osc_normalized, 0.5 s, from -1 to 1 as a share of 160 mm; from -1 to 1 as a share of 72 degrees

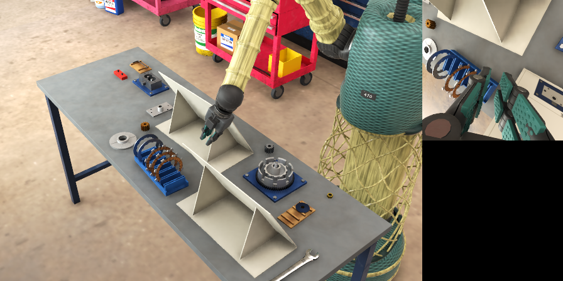R 737 -354 216, -3 -40 -92, 6 91 -40, 18. Camera 1828 530 1301, -61 -49 -62, -62 78 -1

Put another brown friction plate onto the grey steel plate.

[0.476, -0.522, -0.147, 0.273, -0.051, -0.166, 0.68]
